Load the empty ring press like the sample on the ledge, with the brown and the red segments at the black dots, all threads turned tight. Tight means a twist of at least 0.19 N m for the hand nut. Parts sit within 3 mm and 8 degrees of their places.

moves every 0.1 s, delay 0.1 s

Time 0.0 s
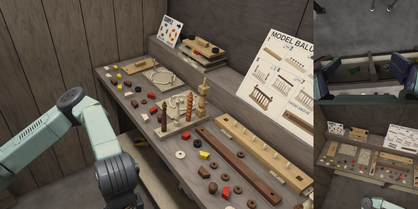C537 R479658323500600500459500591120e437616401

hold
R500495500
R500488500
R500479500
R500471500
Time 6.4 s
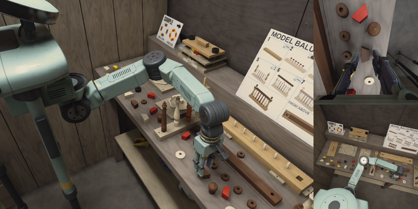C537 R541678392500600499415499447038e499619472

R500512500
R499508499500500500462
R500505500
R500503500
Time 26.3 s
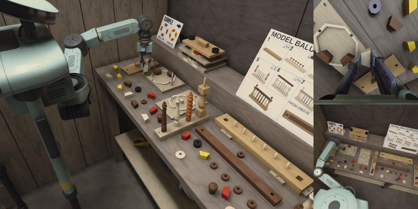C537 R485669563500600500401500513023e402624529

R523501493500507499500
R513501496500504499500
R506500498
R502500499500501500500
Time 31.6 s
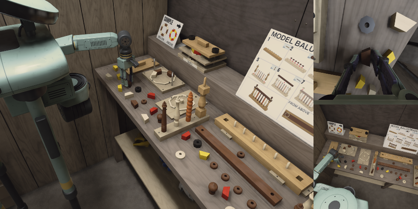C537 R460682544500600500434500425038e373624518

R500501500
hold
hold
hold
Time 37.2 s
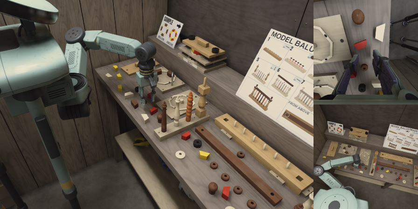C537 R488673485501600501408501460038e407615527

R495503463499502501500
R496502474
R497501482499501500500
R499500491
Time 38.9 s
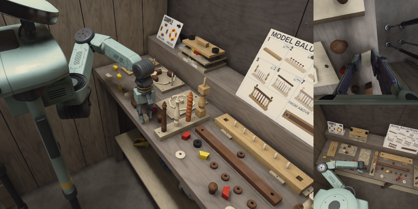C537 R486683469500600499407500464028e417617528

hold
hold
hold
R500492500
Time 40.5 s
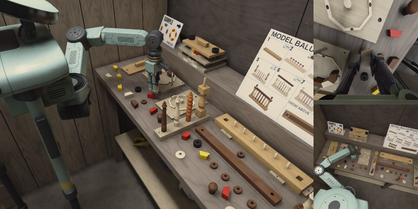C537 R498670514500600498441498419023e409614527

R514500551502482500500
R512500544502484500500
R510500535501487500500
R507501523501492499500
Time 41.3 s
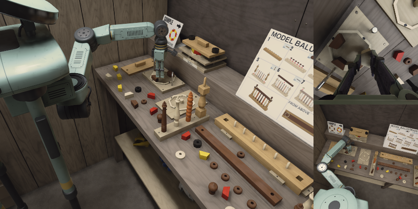C537 R506670543500600499474499403023e417616528

hold
R500503500501500501500
R500507499501499501500
R500511499
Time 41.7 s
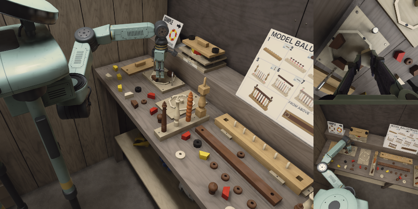C537 R506670543500600500474500403023e417616528

R500513500
R500512502
R500510502
R501507501
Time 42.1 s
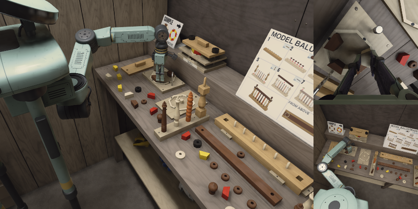C537 R506675544500600500475500403023e417618528

R501506500
R500505500
R500504500
hold
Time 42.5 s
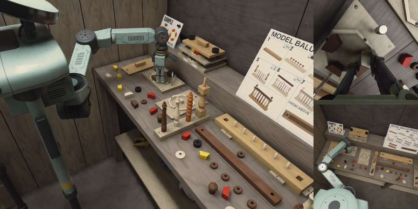C537 R506678544500600500475500403023e417619529

hold
R500500500500500500510
R500500500500500500509
hold
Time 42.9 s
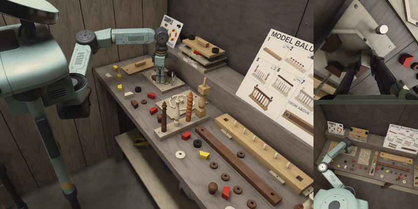C537 R506678544500600500475500403024e417619529

hold
R500499500
R500493500
R499486499500499500506
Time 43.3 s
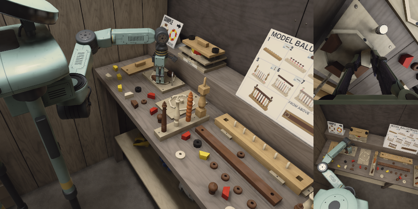C537 R506678544500600500475500403032e417619529

R493483496501497499500
R485484491501493499500
R476489485500489499500
R469495480500485498500e464502497
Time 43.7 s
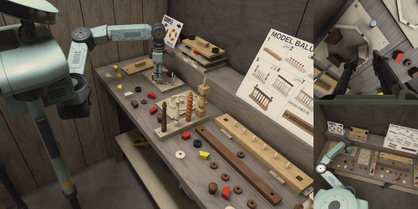C537 R503672542501600501480501402038e413615528

R462499476500482498500e455505495
R457502473500480498500e452501490
R455503472500479498500
R455504472500479498500
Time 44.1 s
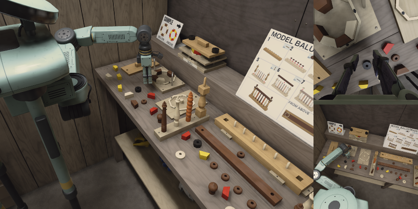C537 R488671532504600502505502400038e395615525

R459505474499480498500
R462505475499482498500
R470504480499485498500
R475504484499488499500
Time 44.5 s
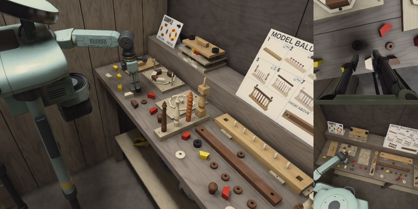C537 R468673520507600505536502407038e376613516

R483502489499492499500
R490501493499495500500
R495501497
hold
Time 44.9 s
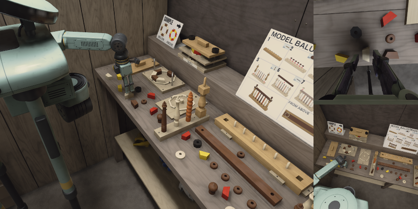C537 R462673516508600505546501411038e367613510

hold
hold
R501507500499500500500
R501514500
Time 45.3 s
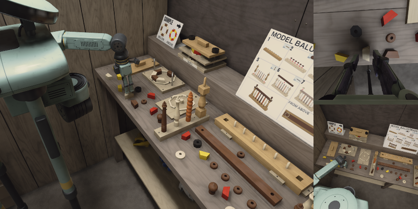C537 R462674516507600505546501411038e367613510

R501517500
R500516501
R500512500
R500507500500500499462
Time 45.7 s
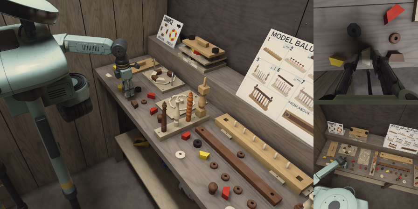C537 R462681516507600504546500411038e367616511

R500504500
R500503500
hold
hold
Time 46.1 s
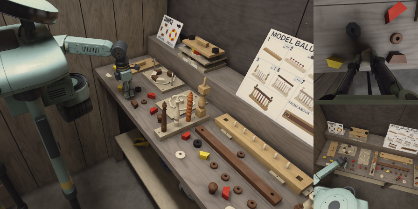C537 R462683516508600503546499411024e367617511

hold
hold
R500492500
R501484501
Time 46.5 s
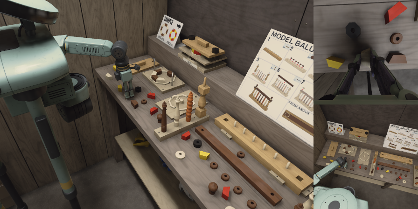C537 R462682516508600503546499411023e367617511

R508478505500497500500e508495504
R517476511500493501500e519502514
R528479517500489501500e532498519
R538484523500485501500e540499523
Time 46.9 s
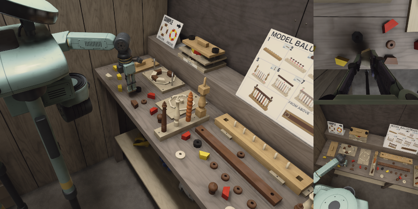C537 R467673519507600504552499415023e370616514

R545488527500482500500e548502525
R548493529500481500500e550500521
R548496529501481500500
R548498530502481500500
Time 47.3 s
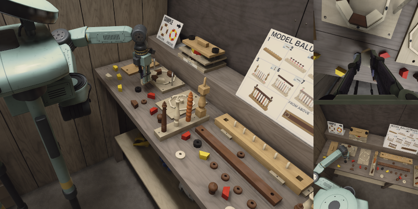C537 R486668530505600504572499431023e390616523

R549499530502480499500
R549500530501480499500
R546500529501481499500
R541500526502483499500
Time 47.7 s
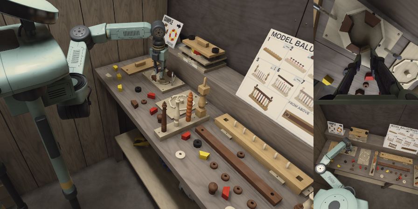C537 R506668543503600506589500454023e412613527

R533501521502486499500
R526502517501489499500
R518502513501493499500
R511502508501495499500
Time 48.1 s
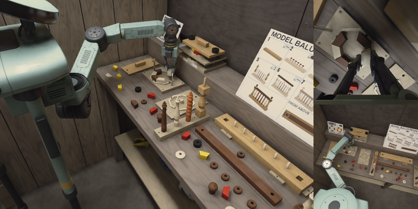C537 R520668551502600507596500472023e429614527

R505501504
hold
hold
hold
R499503499
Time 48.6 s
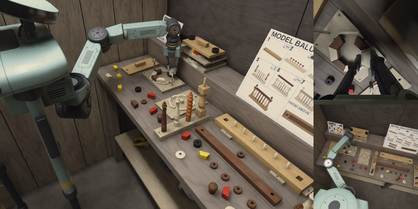C537 R522669553503600508597500475023e432615526

R498508497499500500500
R498512498
R499514499
R500511501
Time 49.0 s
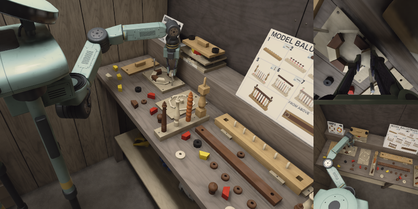C537 R521672552503600507597499475023e431616527

R500507501
R500503503
R500502504
R500502503
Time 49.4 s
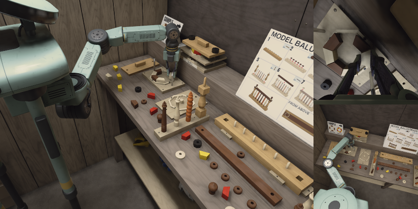C537 R521675553503600507597499475023e431618528

R500503501
R500503499
R500504499
R500504500
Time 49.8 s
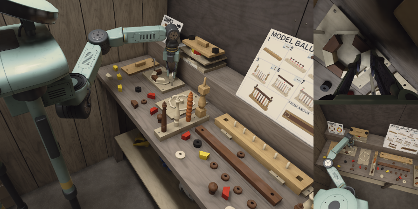C537 R521676553503600507597499475023e431618528

R500504500
hold
hold
R500501500500500501510
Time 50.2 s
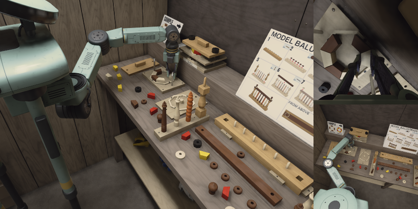C537 R521677553503600507597499475023e431619528

R500501500500500501509
hold
hold
R500498500
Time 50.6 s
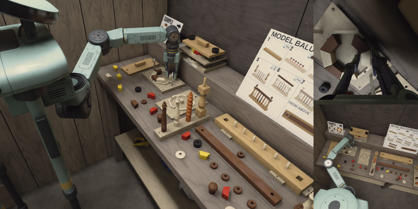C537 R521678553502600507597500475032e432619528

R500492500
R498484498500502500500
R492480493500510500500
R486481488500518501500
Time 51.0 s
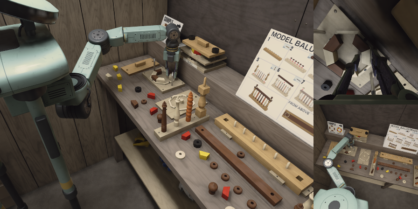C537 R521674553502600507597500474032e432617527

R478487480500527502500
R473493474499535503500
R472498471499539503500
R472502469499540503500
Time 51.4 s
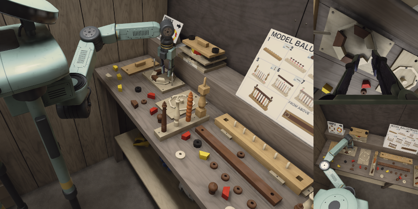C537 R512668545502600507580502440032e422614527

R472504468499539503500
R472504467499539503506e474510502
R473504467499539503500
R473505467498539503500
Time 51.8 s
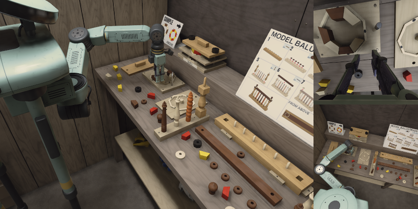C537 R500669531502600505534505406033e409616528

R472505467498539503500
R472504467498540502500
R473505467498539502500
R473505467498539502500
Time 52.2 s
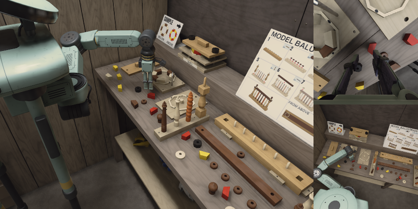C537 R489671517501600504476504403038e399621528

R473505467499539502500
R474504469499537501500e484508496
R478504474498531501500e483499494
R483503479498525502500e489498496
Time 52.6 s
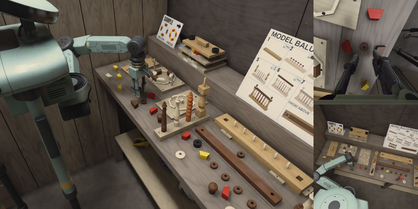C537 R477673504501600502428502431038e391626527

R489502485499517501500
R494501491499510501500
R497501496499504501500
hold
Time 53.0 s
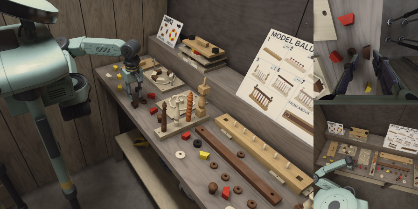C537 R472674497500600501412501452038e387626526

hold
hold
R500508500499500499500
R500516501
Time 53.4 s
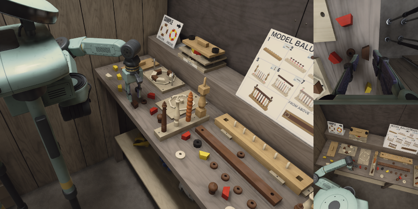C537 R472674497500600501412500453038e387627526

R500518501
R501516500
R500512500
R500508500500500500462
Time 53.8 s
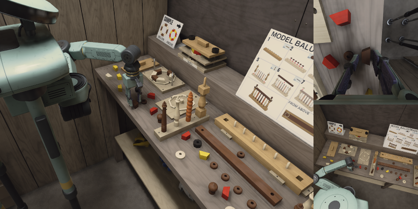C537 R472681497501600500412500453038e387631526

R500504500
R500503500
hold
hold
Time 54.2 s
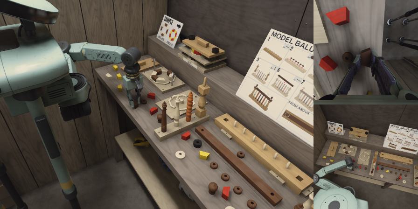C537 R472683497501600500412500453024e386632526

R500492500
R501484501500499500500
R506478506500494500500
R512476514500487500500
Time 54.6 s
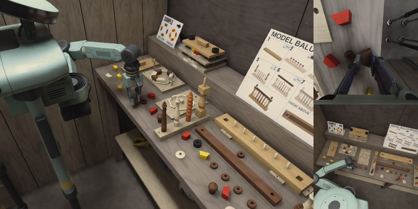C537 R472679497501600500412500452023e386630526

R520479524500478500500
R526484533500470500500
R531490539500465500500
R533494540500464500500
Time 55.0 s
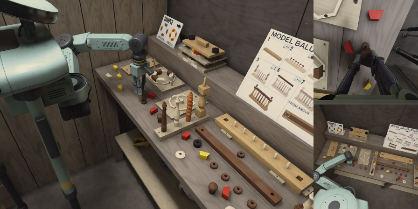C537 R481671509500600499435499424023e392623526

R533496541501463500500
R534497543501461500500
R534498542501462499500
R535498542501461499500
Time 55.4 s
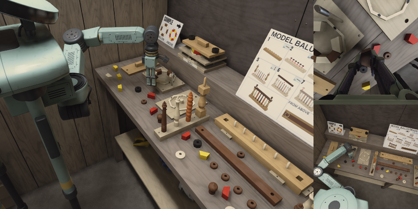C537 R495669526500600499485498401023e404617527

R533499537501464500500
R531500532501468500500
R527502523502474500500
R523503516502480500500
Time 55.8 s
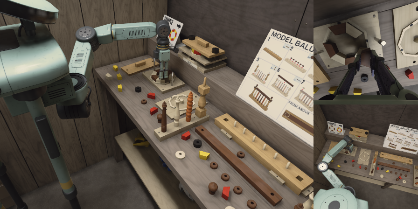C537 R508668540500600498529498404023e419615528

R517503509501487499500
R511502505500492499500
R505501502
R502501500500499500500
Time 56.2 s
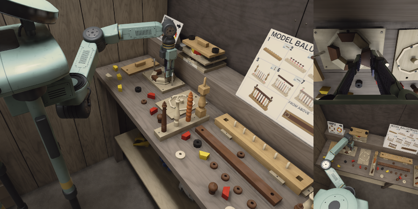C537 R515669545500600499550499413023e427615527

R500501500
hold
hold
R500503500501500500500
R500507500
